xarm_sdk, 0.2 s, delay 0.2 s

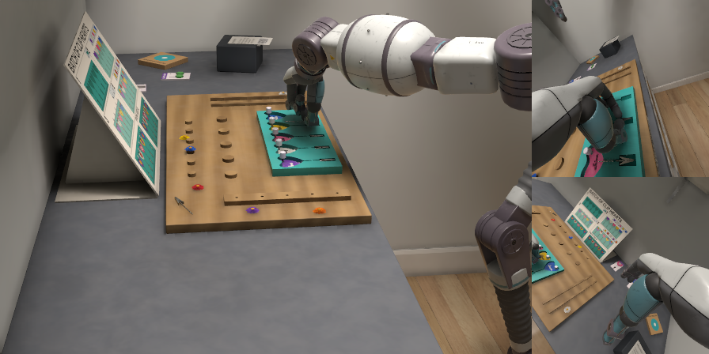R 537 -547 283, 0 0 -100, 100 0 0, 119, tips 21 -14 152, 30 130 154, 6 130 155. L 615 -196 38, -6 -7 -100, 9 99 -7, 0, tips 24 -44 133, 27 -69 135, 9 -54 85. Camera 1542 1374 696, -43 -81 -40, -88 47 0
right.set_servo_cartesian([537.3, -546.5, 283.1, 180.0, 0.0, 90.0])
right.set_gripper_position(850)
right.move_thumb(21.3, -13.5, 151.9)
right.move_index(30.0, 129.6, 153.6)
right.move_middle(5.7, 130.3, 154.5)
left.set_servo_cartesian([615.2, -195.8, 38.5, -175.9, -3.0, 174.4])
left.set_gripper_position(0)
left.move_thumb(24.2, -43.8, 133.5)
left.move_index(27.4, -68.8, 135.4)
left.move_middle(8.5, -54.4, 84.7)

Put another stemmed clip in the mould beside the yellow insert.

right.set_servo_cartesian([537.4, -546.6, 283.0, 180.0, 0.0, 90.0])
left.set_servo_cartesian([615.2, -195.9, 33.5, -175.9, -3.0, 174.4])
left.set_gripper_position(3)
left.move_thumb(24.1, -46.7, 132.3)
left.move_index(28.2, -66.1, 134.0)
left.move_middle(8.5, -54.4, 84.9)
